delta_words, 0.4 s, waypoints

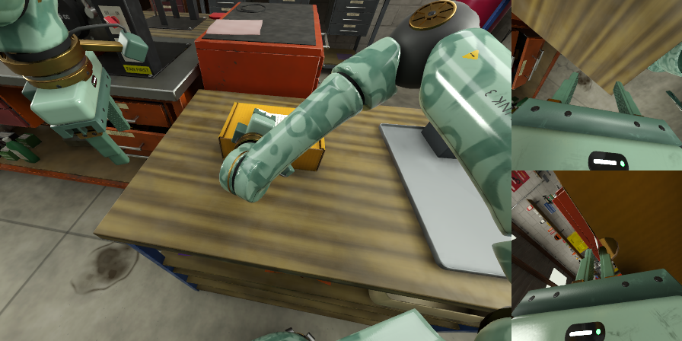R 8 284 403, 10 17 98, -35 93 -13, 12. L -231 217 250, -5 99 16, 30 17 -94, 65. Base. Head -16 50. Camera 379, 0 77 64, 100 0 0

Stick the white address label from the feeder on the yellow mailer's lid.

R left 4 up 1 near 1 tipaway 0 open 1 L right 0 B500500500 E501500
